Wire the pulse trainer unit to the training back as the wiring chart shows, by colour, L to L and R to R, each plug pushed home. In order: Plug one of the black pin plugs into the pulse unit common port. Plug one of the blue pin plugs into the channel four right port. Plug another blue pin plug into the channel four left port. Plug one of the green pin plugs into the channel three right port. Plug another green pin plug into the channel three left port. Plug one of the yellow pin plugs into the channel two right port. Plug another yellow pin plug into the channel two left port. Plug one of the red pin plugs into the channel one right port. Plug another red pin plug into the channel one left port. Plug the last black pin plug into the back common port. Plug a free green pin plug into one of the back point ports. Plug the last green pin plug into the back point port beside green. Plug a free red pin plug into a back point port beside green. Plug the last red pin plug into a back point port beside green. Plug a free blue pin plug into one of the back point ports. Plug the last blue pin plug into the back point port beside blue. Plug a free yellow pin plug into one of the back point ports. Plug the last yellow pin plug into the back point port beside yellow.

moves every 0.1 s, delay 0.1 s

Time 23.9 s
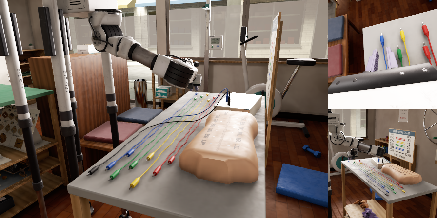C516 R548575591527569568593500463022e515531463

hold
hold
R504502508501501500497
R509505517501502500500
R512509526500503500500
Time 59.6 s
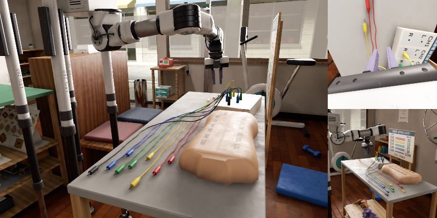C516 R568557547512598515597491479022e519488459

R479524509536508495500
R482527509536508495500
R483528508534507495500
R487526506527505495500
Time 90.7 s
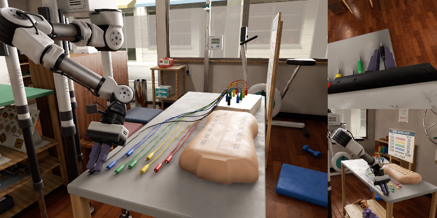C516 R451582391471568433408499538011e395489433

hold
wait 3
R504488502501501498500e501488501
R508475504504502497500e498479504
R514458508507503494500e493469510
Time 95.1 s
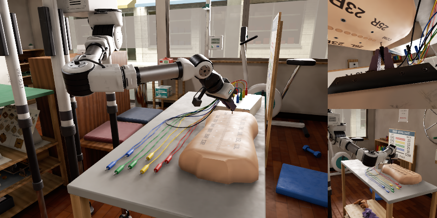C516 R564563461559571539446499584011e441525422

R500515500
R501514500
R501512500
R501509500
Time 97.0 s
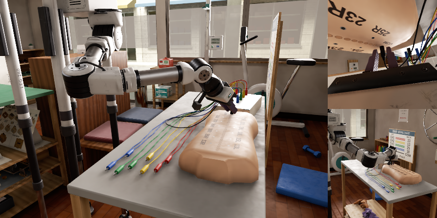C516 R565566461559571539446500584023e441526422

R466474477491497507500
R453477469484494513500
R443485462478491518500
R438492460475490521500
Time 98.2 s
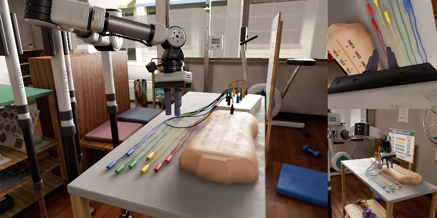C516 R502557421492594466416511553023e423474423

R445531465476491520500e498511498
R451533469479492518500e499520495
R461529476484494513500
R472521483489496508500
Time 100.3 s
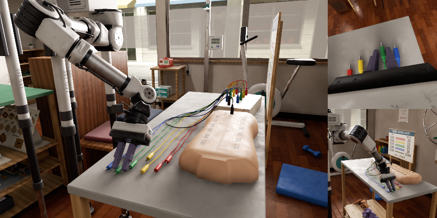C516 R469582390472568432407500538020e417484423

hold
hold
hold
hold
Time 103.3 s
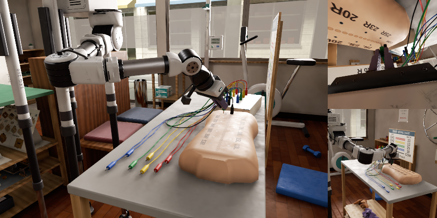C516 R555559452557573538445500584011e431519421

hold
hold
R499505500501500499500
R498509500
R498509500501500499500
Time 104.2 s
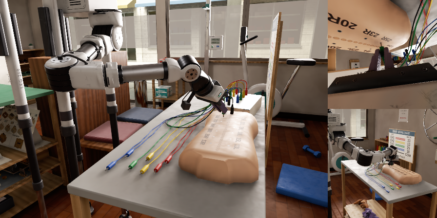C516 R554563452558571539445500584011e430522422

R500511500
R500514500
R500513500
R500512500
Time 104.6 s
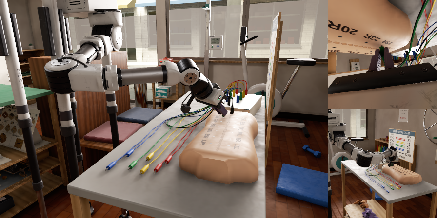C516 R554566452559571539445500584011e430524423

hold
R500504500
R500500500
hold
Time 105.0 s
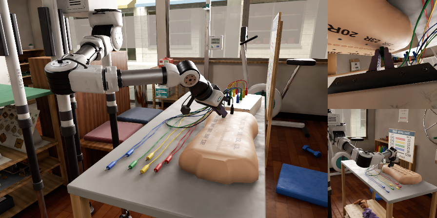C516 R554566452559571539445500584011e430524423

hold
R500499500500499500511
hold
R500499500500500500500
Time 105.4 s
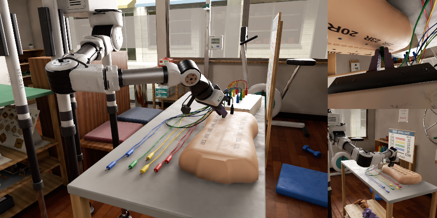C516 R554566452558571539445500583011e430523422

hold
hold
hold
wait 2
R493491495499500501500
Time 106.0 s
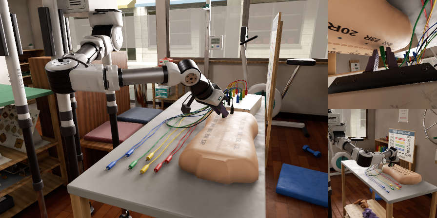C516 R554566452558571539445500584022e430523422

R484482489497499503500
R469476480490496508500
R458477475482493514500
R452483471477491519500e491443495
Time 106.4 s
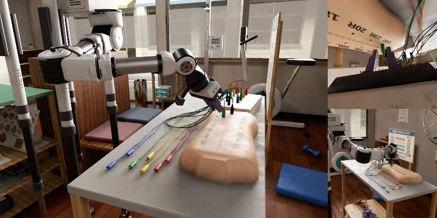C516 R543557445549581531441504581022e425510421

R452491471475490521500
R453497472475490521500
R454501473475490521500
R455502474475491521500
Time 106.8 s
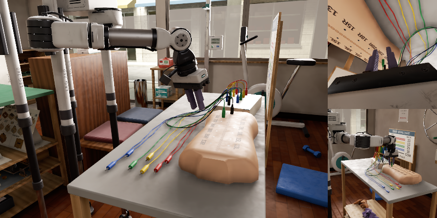C516 R523555433518598502427512568022e423489420

R456503474474490521500
R456506474474490521500
R456511474475490521500
R456517475475490521500e513486502
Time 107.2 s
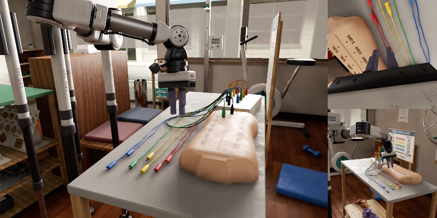C516 R507557424495596472417511555022e426474422

R457521475475490520500e514503499
R458528476475491520500e517510495
R460531477477492518500
R468529482482493514500
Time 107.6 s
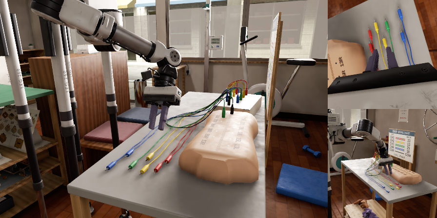C516 R490567414476577441409504542022e432476421

R477522488488495509500
R488513494
R495505498498499502500
hold
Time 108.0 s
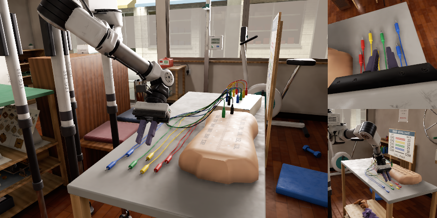C516 R484573411473568432407500537022e435479420

hold
hold
R496502490500500500497e488506500
R491505479e477512501
R486509469501501500500e472509502
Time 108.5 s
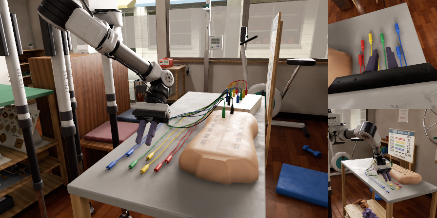C516 R483573408473568432407500537022e431481420

R486511467
R489514474
R494516485
R497515494
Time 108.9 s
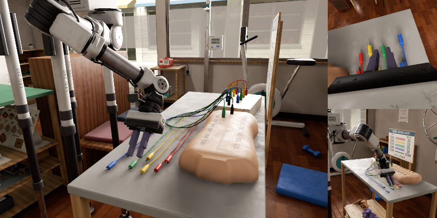C516 R478578397472569433407499538019e425483421

R499511498
R500506500
hold
hold
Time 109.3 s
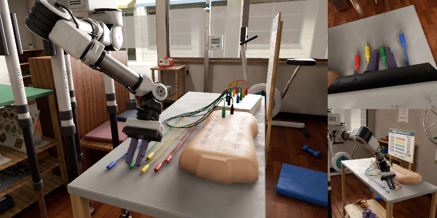C516 R478582396472568433407500538019e426485420

R500501500500500500481
hold
hold
hold
hold
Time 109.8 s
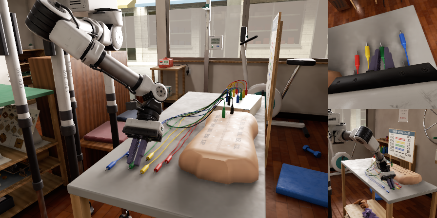C516 R478582396472568432407500538011e426485420

hold
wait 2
R504488502502501498500
R508473504506502495500
R515455508511504491500
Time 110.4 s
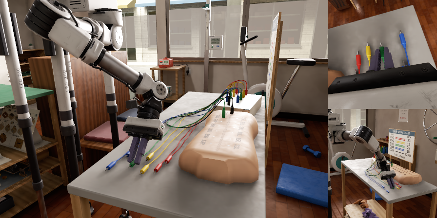C516 R479577397473571435408501539011e424482421

R523447513516506487500
R537450521520508484500
R549461528523509482500
R560476534525510480500
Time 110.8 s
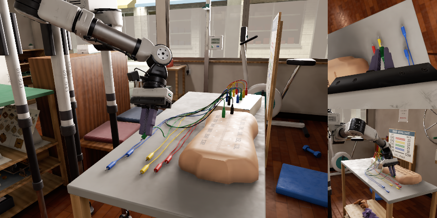C516 R492558405485589458413508549011e417474425

R564488537526510479500
R566496538527510478500
R565498538527511478500
R566499539527511478500
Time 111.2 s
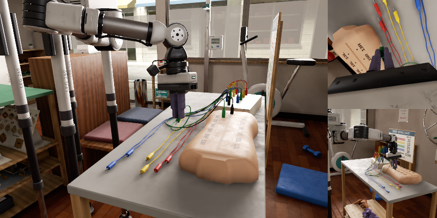C516 R518555419510599493425512564011e423486421

R566499539527510478500
R567499540527510478500
R568500540526510479500
R567504540524509481500
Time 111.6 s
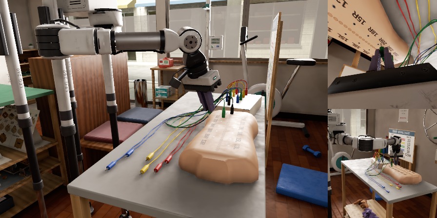C516 R544554435539589524437507578011e431504419

R562508538521508483500
R548512530515506488500
R532514521509504492500
R516511511
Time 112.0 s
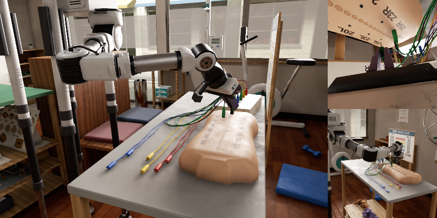C516 R564558447556574538444500583011e441518420

hold
R501501501
hold
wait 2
R499503500502500498500
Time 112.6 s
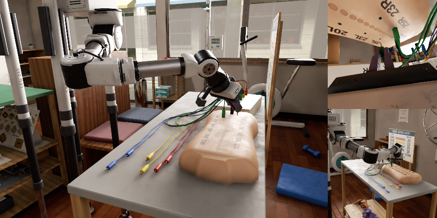C516 R566559448557573538445500584011e442520421

R499507499503500496500
R499508499503500496500
R500505500
R500504500
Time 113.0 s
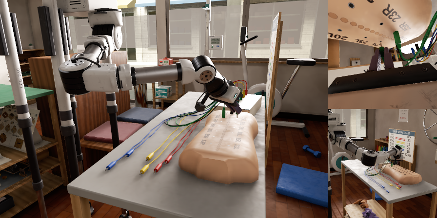C516 R565562448560569540445499583011e440524422

R500505500
R500508500
R500511500
R500513500
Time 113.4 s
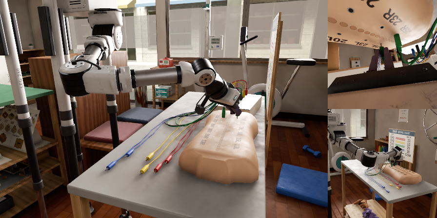C516 R565564448561569540445500583011e440526422

R500514500
hold
hold
R500503500
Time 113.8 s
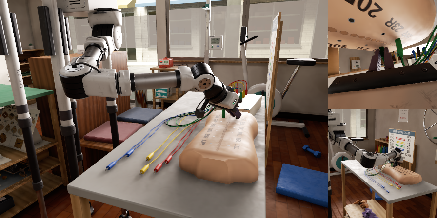C516 R565566448561568541445500583011e440527423

R500499500
R500498500
hold
hold
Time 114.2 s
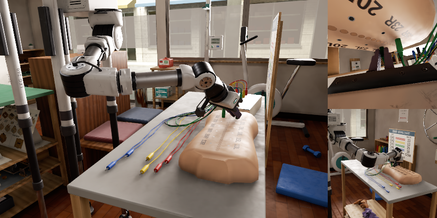C516 R565566448560569540445499583011e440526422

R499498500500500500512
hold
hold
hold
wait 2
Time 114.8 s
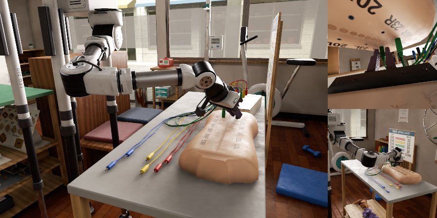C516 R565565448560569540445499583023e440525422

hold
hold
hold
R493491495499499500500
R484481488497498502500
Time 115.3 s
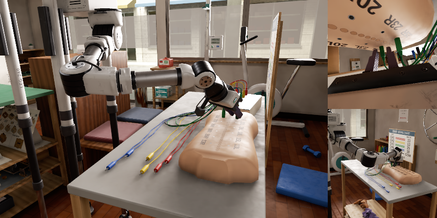C516 R564563446559570540444500583023e439525422

R469475478489493506500e484471493
R458477473480488510500e484456491
R453484470475485513500e485449492
R452491471473485515500e487450496
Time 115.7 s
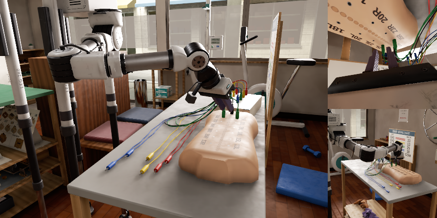C516 R550555438546584530433510574023e433510419

R454497471472485515500
R455499472472484515500
R456503473473484515500
R457503474473484515500
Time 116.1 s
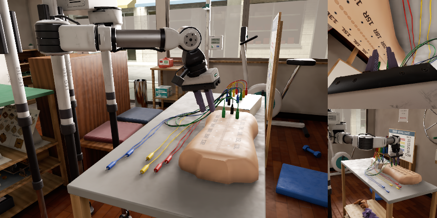C516 R532555426524597503417519552023e428493419

R457507474472484515500
R457511474472484515500
R458516475473484514500
R459521475473485514500
